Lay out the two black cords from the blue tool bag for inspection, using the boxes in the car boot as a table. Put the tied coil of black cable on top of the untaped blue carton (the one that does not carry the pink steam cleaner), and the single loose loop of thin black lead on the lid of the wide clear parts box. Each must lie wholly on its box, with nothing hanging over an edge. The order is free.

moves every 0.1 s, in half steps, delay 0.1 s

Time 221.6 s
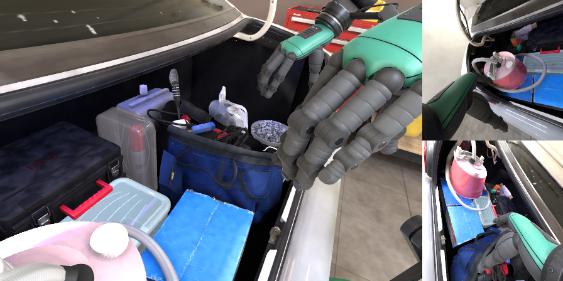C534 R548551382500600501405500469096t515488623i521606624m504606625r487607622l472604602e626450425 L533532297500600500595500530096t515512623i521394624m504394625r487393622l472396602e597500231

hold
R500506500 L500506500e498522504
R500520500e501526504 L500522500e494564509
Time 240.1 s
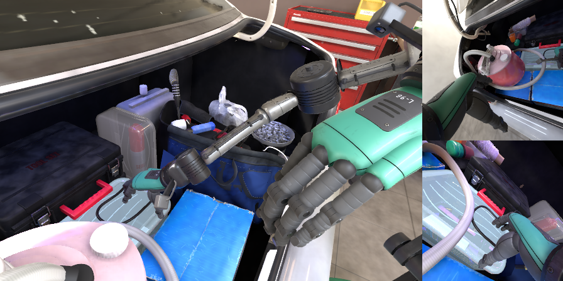C534 R468636369489599508407487535096t516483621i521605624m504604626r487603623l471602604e564551390 L533550297500600500595500531096t515512623i521394624m504394625r487393622l472396602e593544241

R510438500t500506503
R521424502499502498500t499510504
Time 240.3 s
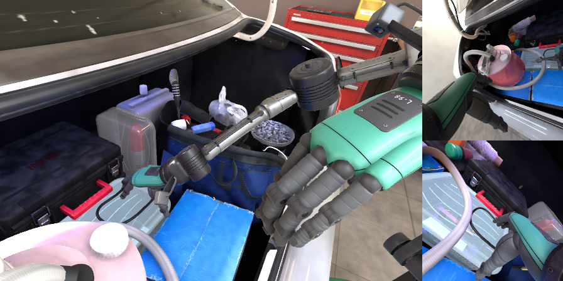C534 R468631369489599508407487536096t516477619i521606624m504606626r487607622l471604602e565548395 L533550297500600500595500531096t515512623i521394624m504394625r487393622l472396602e593544241

R538414505496502498500e515456570
R555412508494504495500e523450577
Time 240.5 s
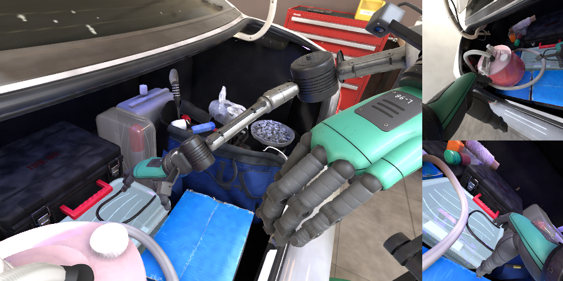C534 R471622370489599507408487536096t515485622i521606624m504606626r487607622l472604602e567544402 L533550297500600500595500531096t515512623i521394624m504394625r487393622l472396602e593544241

R570412512495506493500t500502501
R572412515494506492500
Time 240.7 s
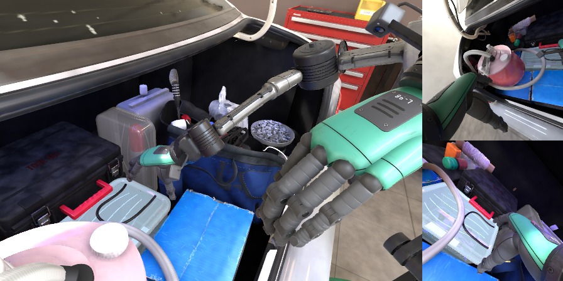C534 R477614370490599505408489538096t515487623i521606624m504606626r487607622l472604602e570539410 L533550297500600500595500531096t515512623i521394624m504394625r487393622l472396602e593544241

R576418527494506492500
R578426540494506492500
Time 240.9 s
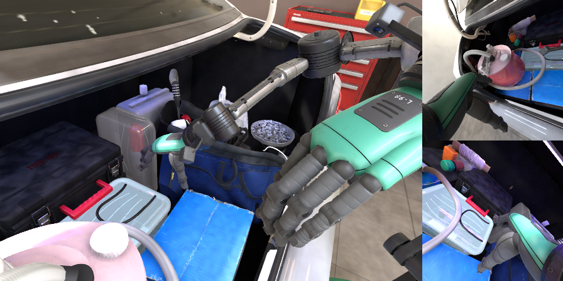C534 R484604372492600504409491540096t515487623i521606624m504606626r487607622l472604602e574534417 L533550297500600500595500531096t515512623i521394624m504394625r487393622l472396602e593544241

R578438555496508491500
R576446566496508491500
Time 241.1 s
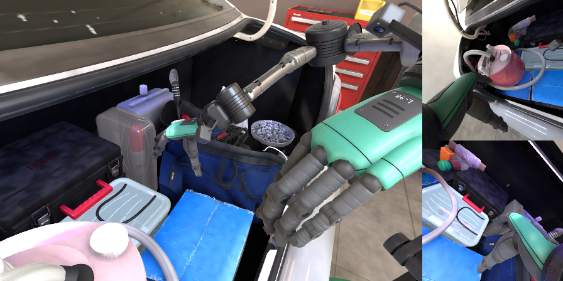C534 R492597376494600502410494542096t515488623i521606624m504606626r487607622l472604602e580529423 L533550297500600500595500531096t515512623i521394624m504394625r487393622l472396602e593544241

R576458576497508492500
R573464583498508494500
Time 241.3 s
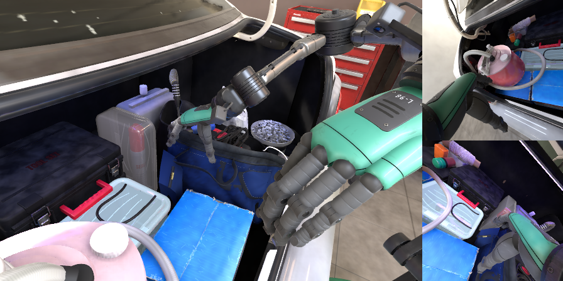C534 R500592383497600501411497545096t515488623i521606624m504606626r487607622l472604602e587522429 L533550297500600500595500531096t515512623i521394624m504394625r487393622l472396602e593544241

R566476590498506494500
R561486596497504495500
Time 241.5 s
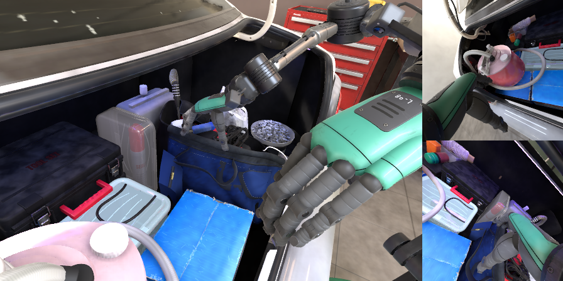C534 R508589392498600501412498547096t515488623i521606624m504606626r487607622l472604602e596515434 L533550297500600500595500531096t515512623i521394624m504394625r487393622l472396602e593544241

R556496603
R551502603e578444516
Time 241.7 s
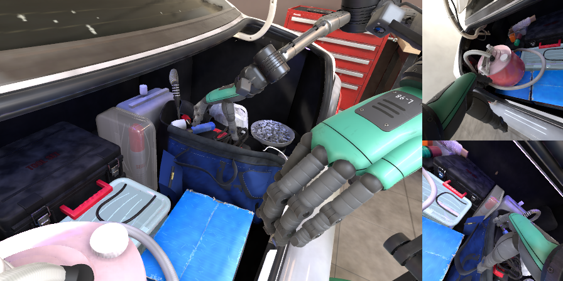C534 R514588402500600500412500548096t515488623i521606624m504606626r487607622l472604602e604508436 L533550297500600500595500531096t515512623i521394624m504394625r487393622l472396602e593544241

R550506602
R549508603
